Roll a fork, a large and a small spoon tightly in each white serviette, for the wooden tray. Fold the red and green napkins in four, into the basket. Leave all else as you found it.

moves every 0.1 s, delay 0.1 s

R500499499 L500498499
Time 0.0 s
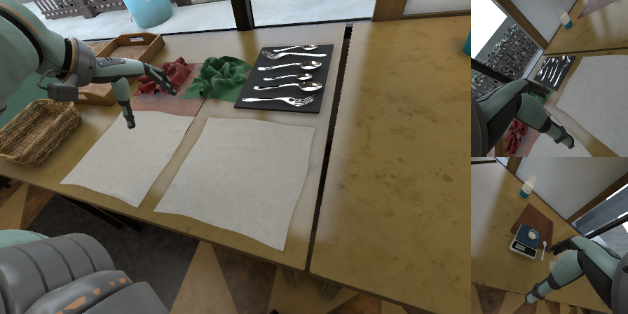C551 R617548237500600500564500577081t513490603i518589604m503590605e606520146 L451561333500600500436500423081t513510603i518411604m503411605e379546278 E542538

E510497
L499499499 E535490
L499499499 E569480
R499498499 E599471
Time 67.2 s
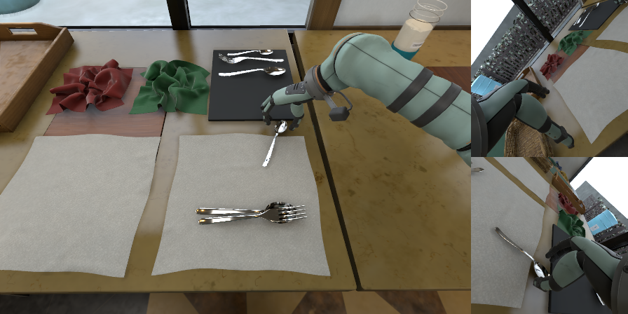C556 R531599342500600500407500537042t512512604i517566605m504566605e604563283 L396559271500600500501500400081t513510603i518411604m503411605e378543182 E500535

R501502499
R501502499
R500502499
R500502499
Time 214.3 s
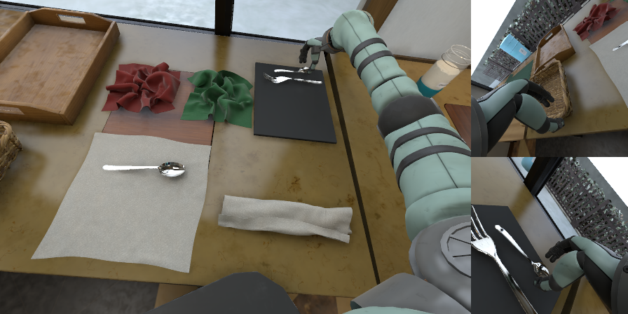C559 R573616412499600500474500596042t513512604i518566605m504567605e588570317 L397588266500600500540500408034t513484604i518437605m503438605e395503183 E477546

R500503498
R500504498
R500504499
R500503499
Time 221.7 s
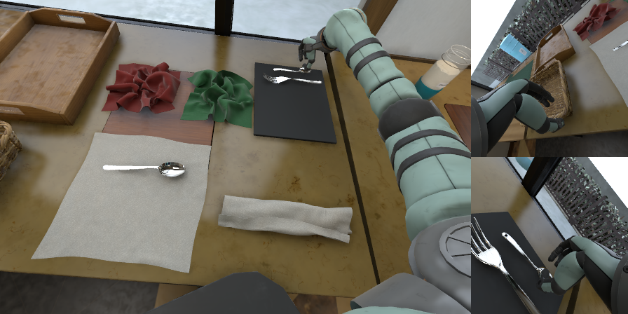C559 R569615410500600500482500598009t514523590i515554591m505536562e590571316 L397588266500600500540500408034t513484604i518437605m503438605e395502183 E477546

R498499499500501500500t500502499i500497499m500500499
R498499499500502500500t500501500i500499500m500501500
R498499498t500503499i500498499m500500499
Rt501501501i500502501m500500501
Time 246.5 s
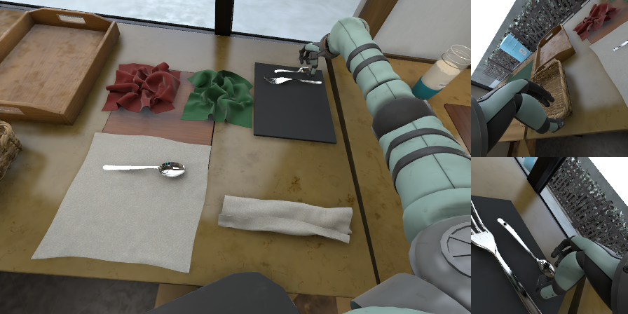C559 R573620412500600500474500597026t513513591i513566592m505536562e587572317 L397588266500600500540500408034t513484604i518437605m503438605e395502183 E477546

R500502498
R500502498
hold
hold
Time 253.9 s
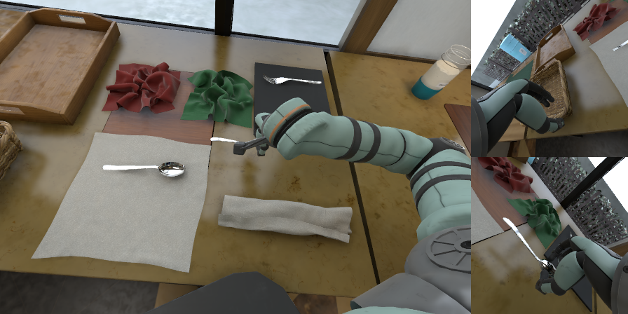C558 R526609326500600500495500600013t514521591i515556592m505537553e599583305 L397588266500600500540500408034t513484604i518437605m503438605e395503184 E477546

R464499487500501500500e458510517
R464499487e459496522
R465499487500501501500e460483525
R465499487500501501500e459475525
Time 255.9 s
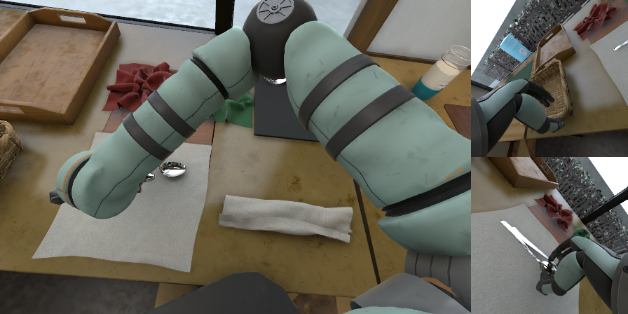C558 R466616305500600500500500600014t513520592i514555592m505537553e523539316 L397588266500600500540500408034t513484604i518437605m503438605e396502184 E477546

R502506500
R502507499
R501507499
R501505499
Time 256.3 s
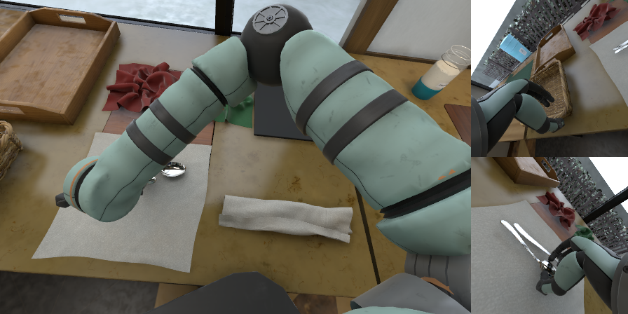C558 R466620305500600500500500600014t513520592i514555592m505537553e523542316 L397588266500600500540500408034t513484604i518437605m503438605e396502184 E477546

R501503499
R501503500500501500500
R501503500
hold
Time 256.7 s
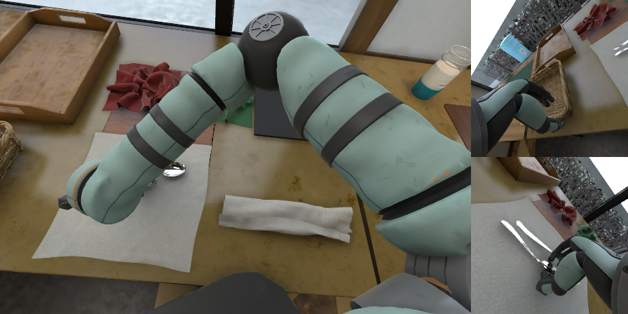C558 R466622306500600500500500600014t513520592i514555592m505537553e522543316 L397588266500600500540500408034t513484604i518437605m503438605e396502184 E477546

hold
hold
Rt500502499i500497499
R502500499t500501500i500501500
R501499498t500499500
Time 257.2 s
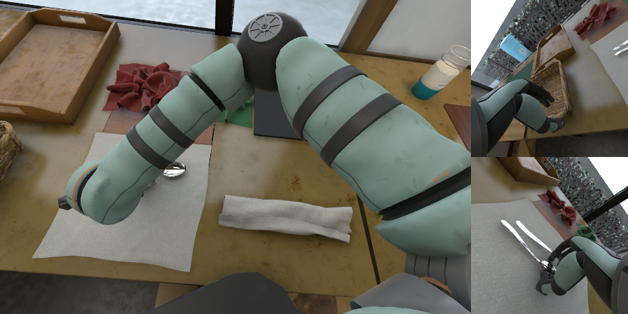C558 R466622306500600500500500600014t513520592i514555592m505537553e522543316 L397588266500600500540500408034t513484604i518437605m503438605e396503184 E477546

R501498498t500498500i500502500
Rt500497500i500502500
R501496499t499496500i499503500
R501494499t500495499i499508499m500499503
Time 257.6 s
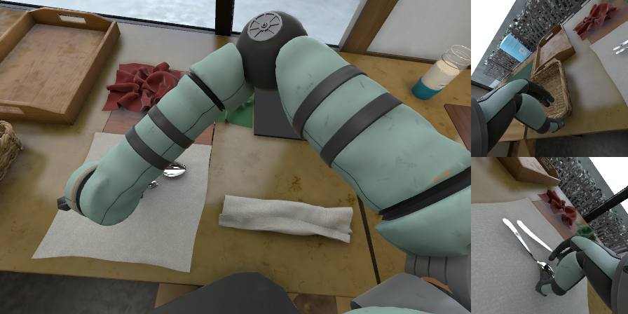C558 R466621305500600500501500600017t513518592i514557592m505537553e522543316 L397588266500600500540500408034t513484604i518437605m503438605e396502184 E477546

R501491499t500497499i499506500m500500505
R502488500t500499499m500500505
R502486501m500500505
R502486500m500500505
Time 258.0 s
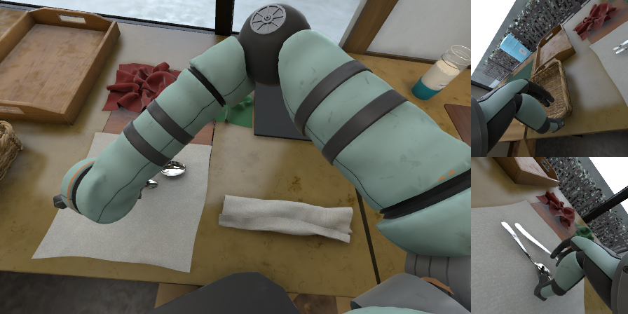C558 R466617305500600500501500600024t513514591i513564592m505537558e523539316 L397588266500600500540500408034t513484604i518437605m503438605e396502184 E477546

R502485500
R502485501t501501500
R502487501
R502491500
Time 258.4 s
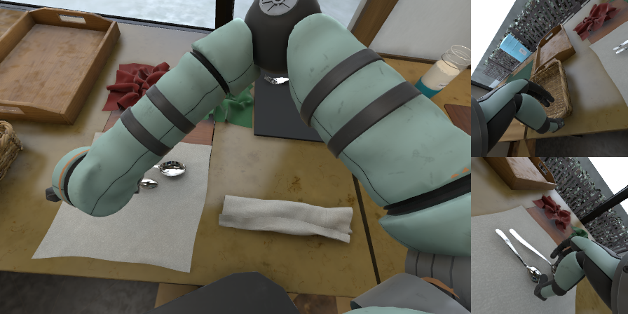C558 R467612306500600500501500600023t513515591i513564592m505537562e524535316 L397588266500600500540500408034t513484604i518437605m503438605e396502184 E477546

hold
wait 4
R502499500
hold
hold
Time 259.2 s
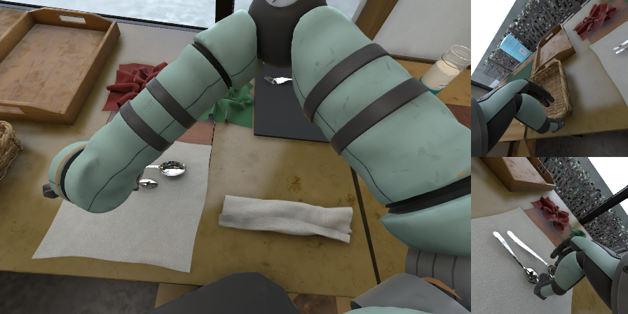C558 R467611306500600500501500600023t514515591i513564592m505537562e524534316 L397588266500600500540500408034t513484604i518437605m503438605e396502184 E477546

hold
R513493510
R525487520e531495514
R530485523
R530486522
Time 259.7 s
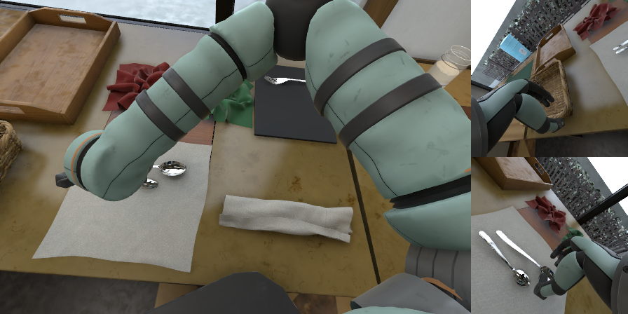C558 R474608312500600500501500600023t514515591i513564592m505537562e535532321 L397588266500600500540500408034t513484604i518437605m503438605e396503184 E477546

R529485522
R527486520
R517491512
hold
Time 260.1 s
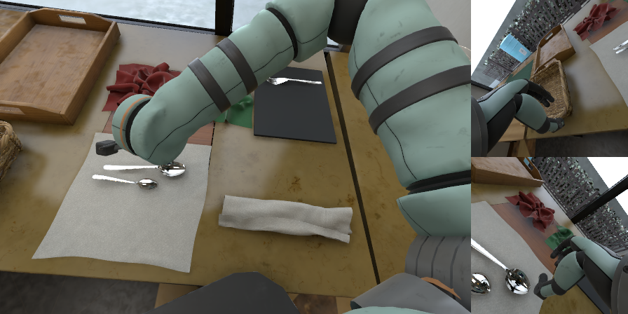C558 R485602321500600500500500600023t514515591i513564592m505537562e548529324 L397588266500600500540500408034t513484604i518437605m503438605e396503184 E477546

R501499500
hold
hold
Rt500498503i500503504m500500504
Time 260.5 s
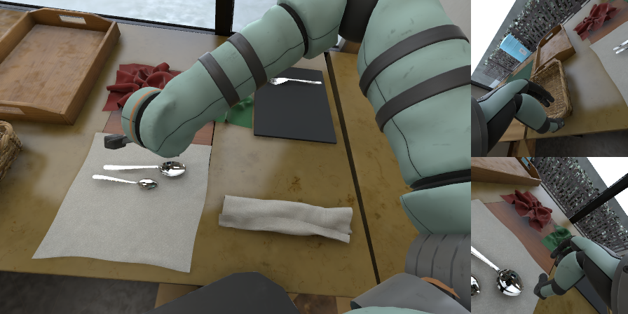C558 R485602321500600500501500600023t514515591i513564592m505537562e549529324 L397588266500600500540500408034t513484604i518437605m503438605e396503184 E477546

Rt501492510i500511511m499501518
Rt500483513i502520512m498518535
Rt501479509i503521507m498546537
Rt500483503i504513502m499546524
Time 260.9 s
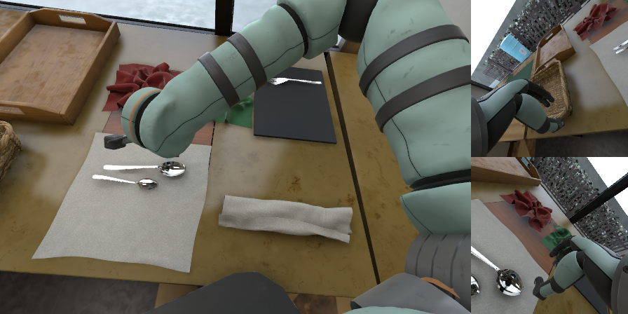C558 R485602321500600500501500600046t514503603i514580604m504544590e548529324 L397588266500600500540500408034t513484604i518437605m503438605e396503184 E477546

Rt499491500i503505500m500535508
Rt498495499m500517500
hold
hold
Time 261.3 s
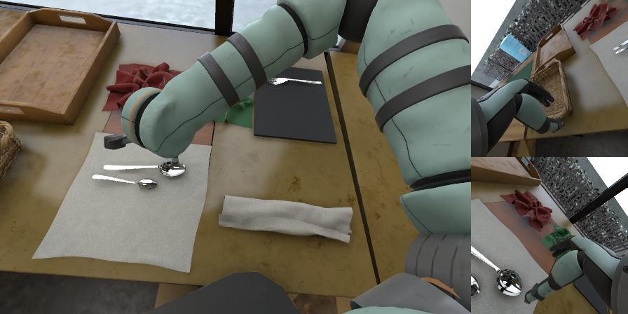C558 R485602321500600500501500600081t513490603i517589604m503588605e548529324 L397588266500600500540500408034t513484604i518437605m503438605e396503184 E477546

hold
R514498513t500504501i500496501m500498500
R527498526t500512501i500491501m500492500
R533499530t500517501i500486501m500487500
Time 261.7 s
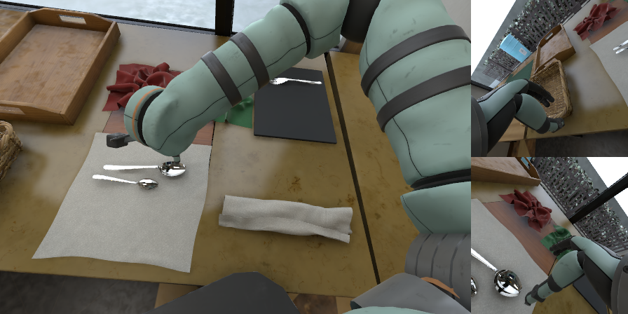C558 R489602326500600500500500600081t513491604i517586605m503588605e557529326 L397588266500600500540500408034t513484604i518437605m503438605e396503184 E477546

R533498530i500488500m500487500
R532498530500499500500t500512500i500489500m500488500
R531498530t500513500i500489500m500488500
R531498530t500513500i500488500m500488500
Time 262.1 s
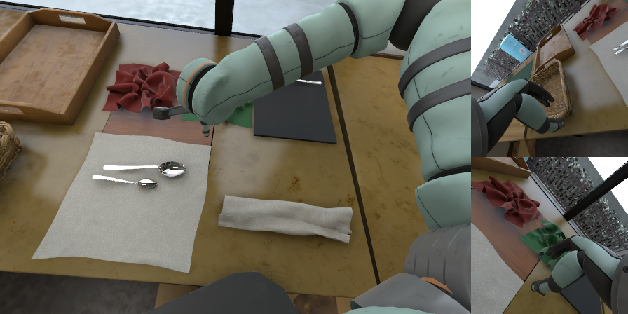C558 R503602339500600499500501600051t513508604i517571605m503572605e574531325 L397588266500600500540500408034t513484604i518437605m503438605e395503184 E477546

R532498530501500500500t500506500i500489500m500488500
R532498530t500503500i500494500m500495500
R532498530t500502500i500497500m500496500
R531498530t500499500i500498500m500499500
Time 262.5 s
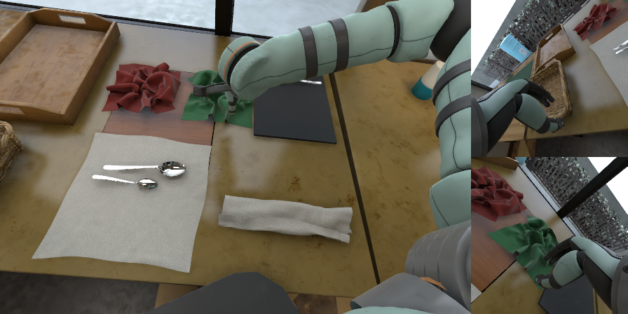C558 R516602353500600499499501600030t513517604i517559606m503561605e588532321 L397588266500600500540500408034t513484604i518437605m503438605e395503184 E477546

R531499530t500504499i500496499m500498500
R531498530t500501500i501500500
R532498530t500503500i500499500
R532498530t501506499i500497499m500498499
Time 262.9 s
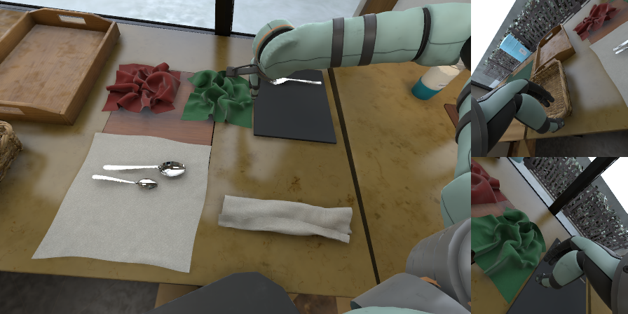C558 R530601367500600499499501600026t513519604i518557605m503559605e597533317 L397588266500600500540500408034t513484604i518437605m503438605e395503184 E477546

R531498530501499500500t500501500i500501500m500499500
R531498529t500499500m500500501
R531499528m500501501
R525503525e500501500
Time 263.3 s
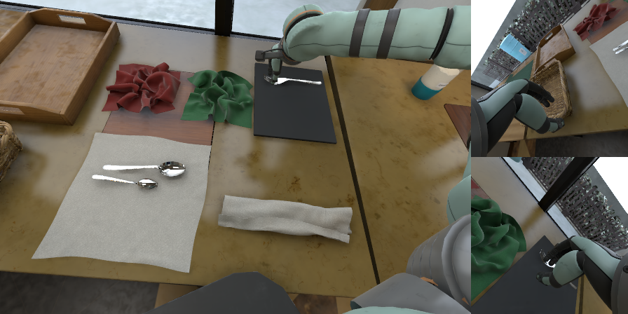C558 R543601380500600500498500600024t513521604i518558605m503558605e601534314 L397588266500600500540500408034t513484604i518437605m503438605e395503184 E477546

R521507521
R518508519
R518509518
R518509518
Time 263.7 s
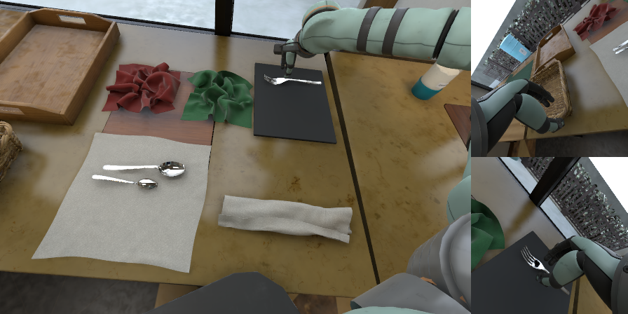C558 R552605390500600500498500600026t513520604i518558605m503559606e600536315 L397588266500600500540500408034t513484604i518437605m503438605e395503184 E477546

R518509517
R511507511
R504507504
R501506501
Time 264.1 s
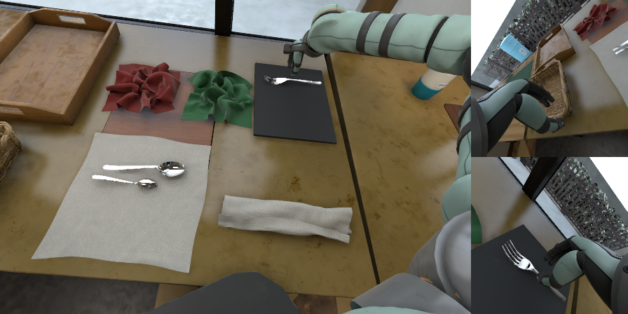C558 R558609397500600500498500600026t513520604i518558605m503559606e599539316 L397588266500600500540500408034t513484604i518437605m503438605e395503183 E477546

R501506500
hold
hold
hold
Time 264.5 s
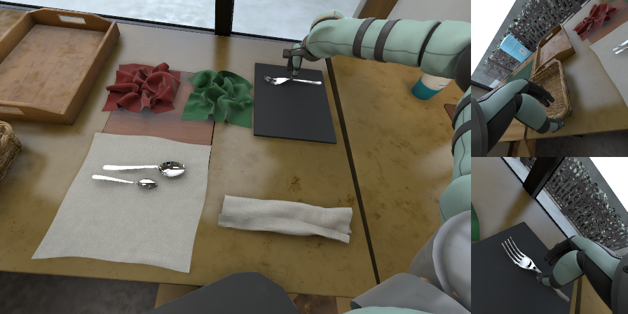C558 R559612397500600500499500600026t513520604i518558605m503559606e598540317 L397588266500600500540500408034t513484604i518437605m503438605e395503183 E477546

hold
hold
R499498498
hold
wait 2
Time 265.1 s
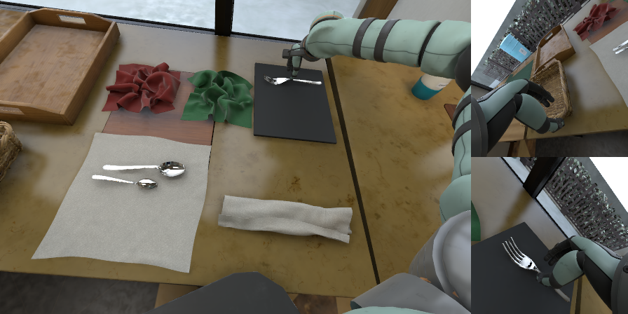C558 R558612397501600500499500600026t513520604i518558605m503559606e599540317 L397588266500600500540500408034t513484604i518437605m503438605e395503184 E477546

R500504499
R500509499
R500511499
R501511499
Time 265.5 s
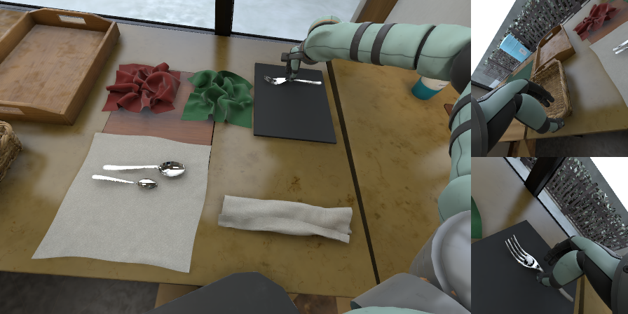C558 R558616397501600500498500600026t513520604i518558605m503559606e598542317 L397588266500600500540500408034t513484604i518437605m503438605e395503184 E477546

R501507499
R500503499
R500501499
R500500499
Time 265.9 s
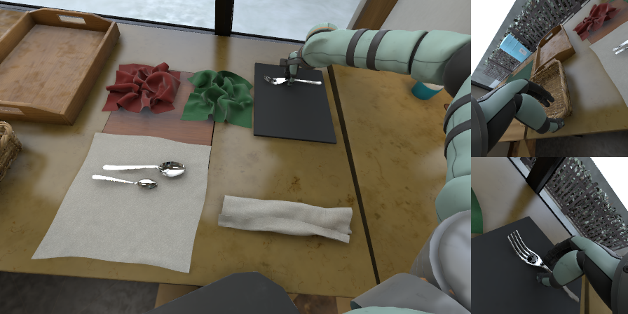C558 R558618397500600500499500600026t513520604i518558605m503559606e597543318 L397588266500600500540500408034t513484604i518437605m503438605e395503183 E477546

R500500499
hold
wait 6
Rt500504500i500495500m500495500
hold
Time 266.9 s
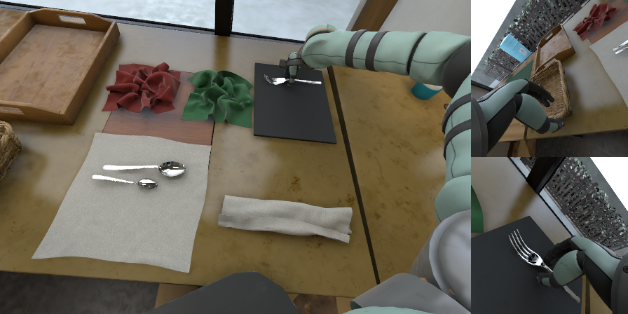C558 R558619397500600500499500600025t513521604i518558605m503558605e597544318 L397588266500600500540500408034t513484604i518437605m503438605e395503184 E477546

Rt500504500i500495500m500494500
Rt500503500i500495500m500494500
Rt500503500i500495500m500494500
Rt500503501i500495500m500494500
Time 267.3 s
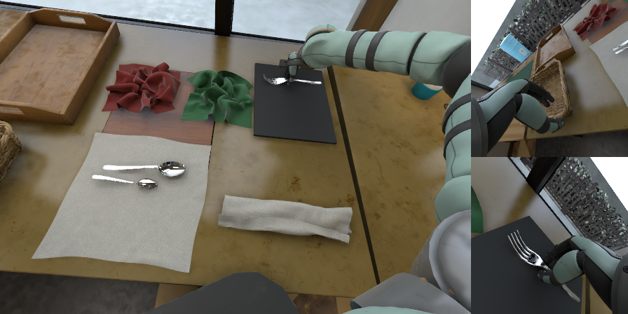C558 R558619397500600500499500600013t513525604i518551606m503550606e597544318 L397588266500600500540500408034t513484604i518437605m503438605e395503184 E477546

Rt500503501i500494500m500494500
Rt500504500i500494500m500494500
Rt500506500i500494500m500495500
Rt500504499m500498499
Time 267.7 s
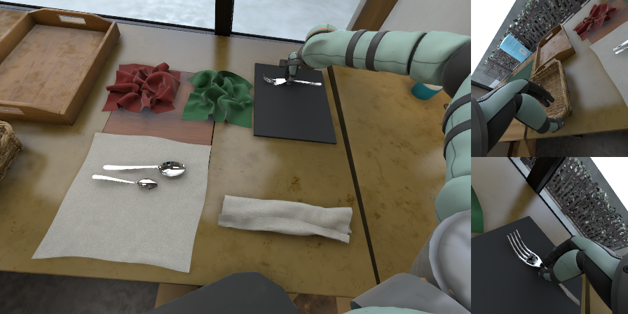C558 R558619397500600500499500600005t513528605i518546606m503544606e597544318 L397588266500600500540500408034t513484604i518437605m503438605e395503184 E477546

Rt500507498i500497498
Rt500509497i499495497m500498498
hold
Rt501507498i500496499m500497499
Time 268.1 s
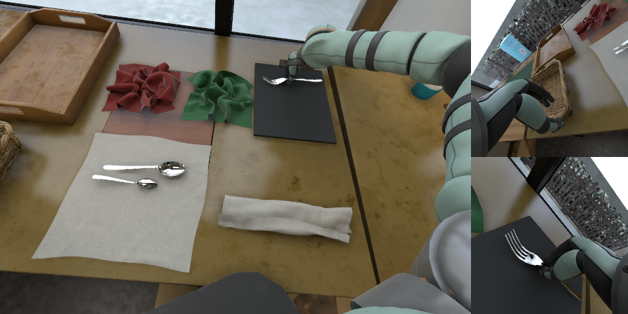C558 R558619397500600500499500600000t513533604i517542604m503542604e597544318 L397588266500600500540500408034t513484604i518437605m503438605e395503184 E477546

hold
Rt501504499
hold
hold
R500495499
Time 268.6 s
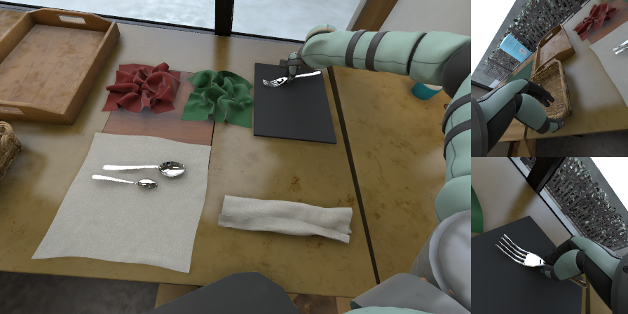C558 R558619397500600500499500600000t513534604i518542605m503541604e597544318 L397588266500600500540500408034t513484604i518437605m503438605e395503183 E477546

R500492498
R500491498
R500490499
R500490499t500503499
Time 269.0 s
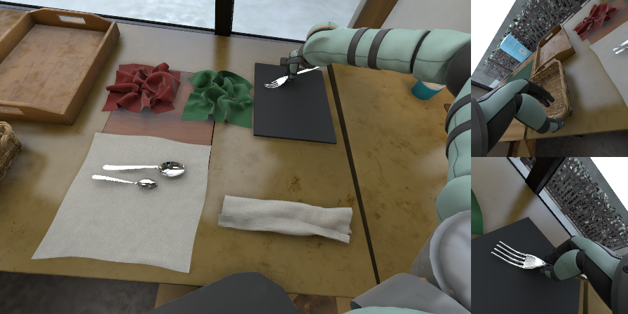C558 R558616397500600500499500600000t513534604i518542605m503541604e598542317 L397588266500600500540500408034t513484604i518437605m503438605e395503183 E477546

R500491499t500502499i499498499
R501491499
R501491499
R500494499
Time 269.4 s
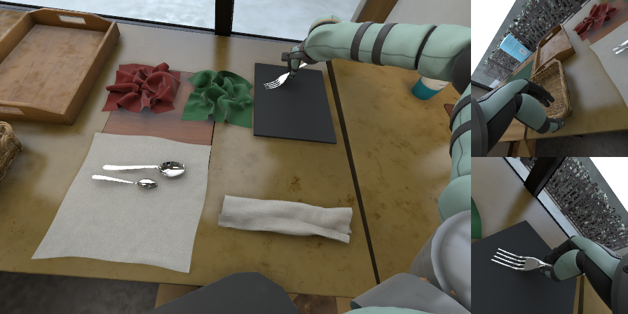C558 R558613397500600500499500600000t512533604i517542605m503541604e599541317 L397588266500600500540500408034t513484604i518437605m503438605e395503183 E477546

Rt501502500
R500498499
hold
hold
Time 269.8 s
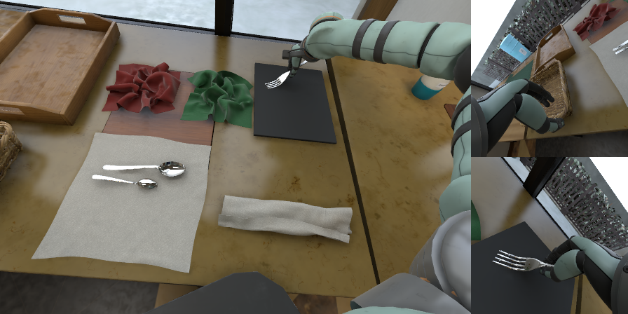C558 R558612397501600500499500600000t513533604i517542605m503541604e599540317 L397588266500600500540500408034t513484604i518437605m503438605e395503183 E477546

R500501499
R500504499
R500506499
R501506499
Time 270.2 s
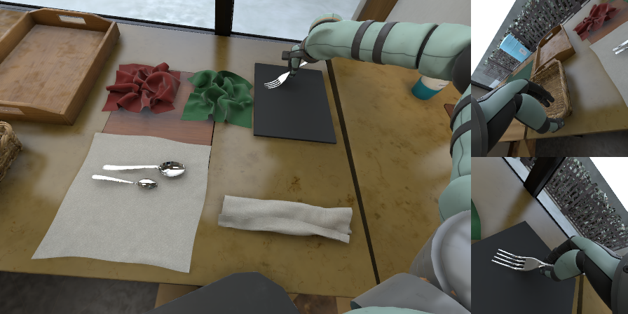C558 R558614397500600500498500600000t513533604i517542605m503541604e598542317 L397588266500600500540500408034t513484604i518437605m503438605e395503184 E477546

R501505499t500503499
R500505499
R500505498
R500505498
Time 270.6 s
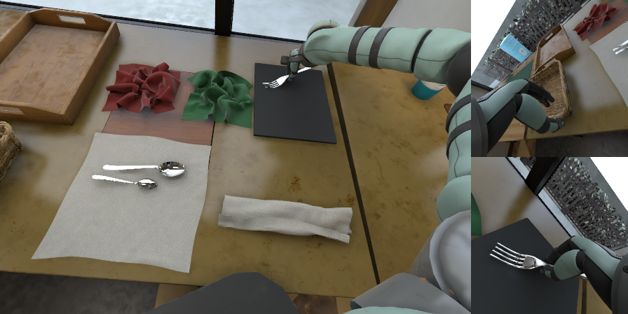C558 R558617397500600500499500600000t512533604i517542605m503541604e598543317 L397588266500600500540500408034t513484604i518437605m503438605e395503183 E477546

R500503499
hold
hold
hold
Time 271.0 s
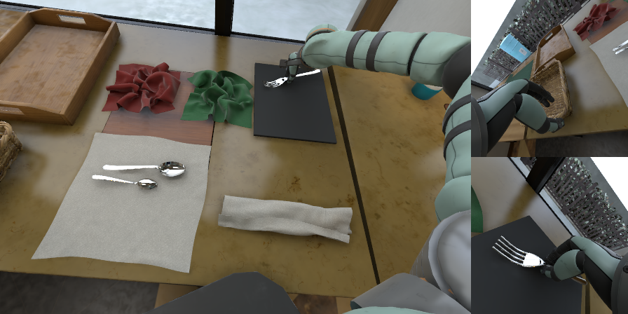C558 R558619397500600500499500600000t512533604i517542605m503541604e597544317 L397588266500600500540500408034t513484604i518437605m503438605e395503183 E477546

Rt501501500i500499500m500501501
Rt500496500i500506501m500507501
Rt500491501i500512501m500509501
Rt500489500i500514500m500513500
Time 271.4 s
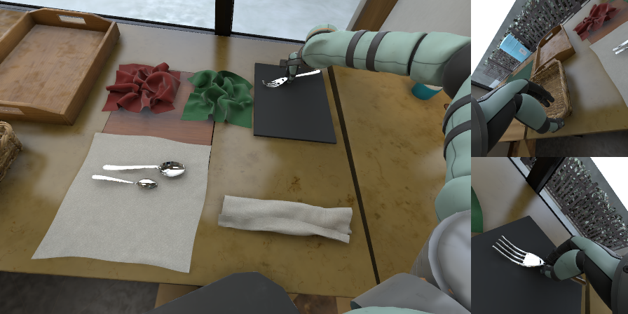C558 R558619397500600500499500600000t512532604i517545605m503544605e597544317 L397588266500600500540500408034t513484604i518437605m503438605e395503183 E477546

Rm500510500
Rm500507500
hold
hold
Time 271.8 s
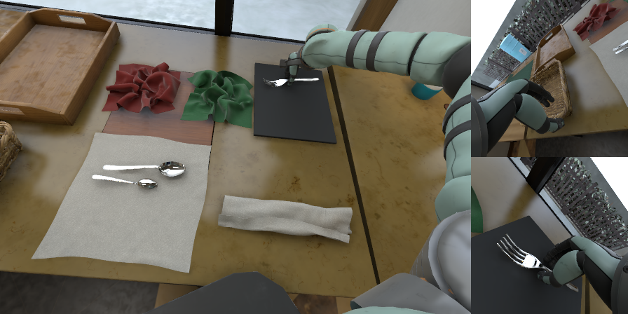C558 R558619397500600500499500600022t512522604i517557605m503556605e597544317 L397588266500600500540500408034t513484604i518437605m503438605e395503184 E477546

hold
Ri500499500
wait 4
R498497498500496500500
R496497497500493500500
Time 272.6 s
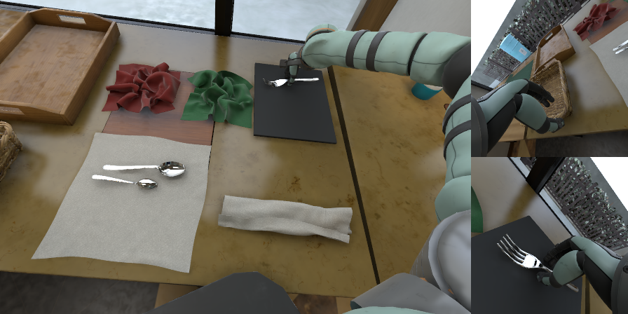C558 R558618397500600500496500600022t513522604i517556605m503557605e598544317 L397588266500600500540500408034t513484604i518437605m503438605e395503183 E477546

R496498498500493500500
R497499498500494500500
R497500498500494501500e497499502
R498500499500495500500
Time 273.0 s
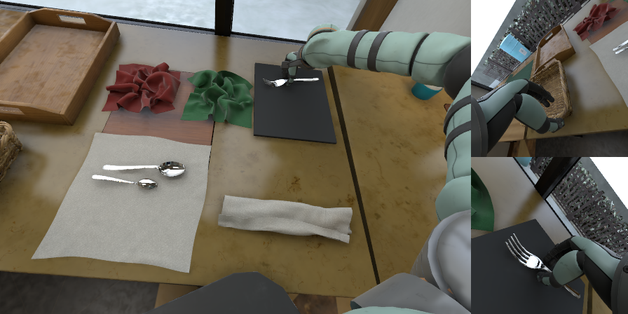C558 R556619396500600500486500599022t513522604i517556605m503557605e598543317 L397588266500600500540500408034t513484604i518437605m503438605e395502184 E477546

R499499499
R499499499500499500500
R500499499
Ri501501500
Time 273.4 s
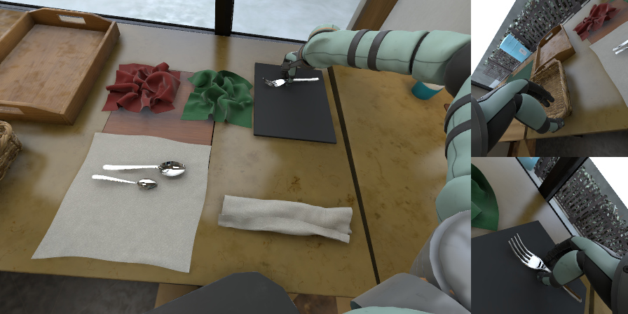C558 R556619396500600500484500599022t513522604i518556605m503557605e598543317 L397588266500600500540500408034t513484604i518437605m503438605e395502184 E477546

Rt500502500i500498500m500497500
Rt500504500i500496500m500495500
Rm500495500
Rt500503500i500495500m500495500
Rt500503500i500495500m500495500
